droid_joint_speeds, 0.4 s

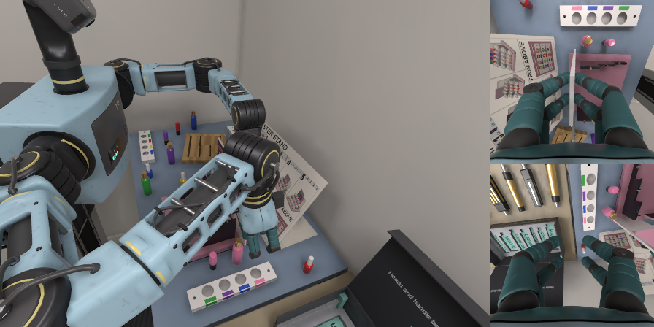R joints 105 68 -90 115 96 -93 -54, 453 -271 313, 15 3 -99, -20 98 0, 29, tips 19 -23 131, 19 23 131, -19 23 131, -19 -23 131. L joints 94 11 -88 88 92 -89 94, 455 -40 253, 4 -5 -100, -95 -30 -3, 0, tips 19 8 130, 19 -7 131, -19 -8 130, -19 8 130. Torso joints 811. Base. Camera 364 -598 767, 12 78 -61, 99 -9 7

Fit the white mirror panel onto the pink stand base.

[0.00, 0.00, 0.00, 0.00, 0.00, 0.00, 0.00, 0.74, 0.000, 0.000, 0.000, 0.000, 0.000, 0.000, 0.000, 0.000, 0.000, 0.000, 0.000, 0.000, 0.01, 0.09, 0.00, 0.13, 0.01, 0.00, 0.04, 1.00, 0.000, 0.001, 0.004, 0.000, 0.000, 0.000, 0.000, 0.000, 0.000, 0.000, 0.000, 0.000, 0.000, 0.000, 0.000, 0.000]
